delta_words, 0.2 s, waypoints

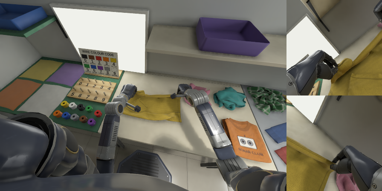R 241 584 416, 1 98 19, 3 -19 98, 0, tips 15 40 125, 16 53 126, 6 45 63, -10 43 56, -22 42 50. L -60 562 417, 15 87 47, -27 50 -83, 0, tips 17 -46 121, 21 -59 126, 4 -53 123, -13 -50 122, -28 -52 109. Base. Head 11 55. Camera 1411, 0 82 57, 100 0 0

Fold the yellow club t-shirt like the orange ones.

R down 5 near 15 tipaway 7 open 1t502519493i503483493m500499500r500500500l501499501 L down 6 near 6 tipnear 1 cw 1t502482491i499518493m501503499r500499500l500500500 B500500500
